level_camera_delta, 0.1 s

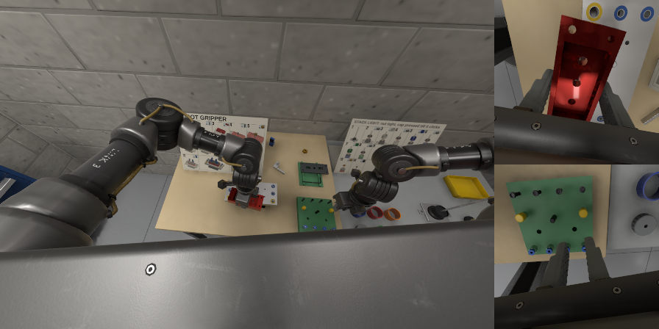R 358 642 185, 0 100 0, 100 0 6, 22. L -5 670 232, 0 100 0, 28 0 96, 58. Base. Camera 793, 0 86 51, 100 0 0

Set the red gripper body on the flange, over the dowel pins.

R500500500 L519500494500480499490 B500500500
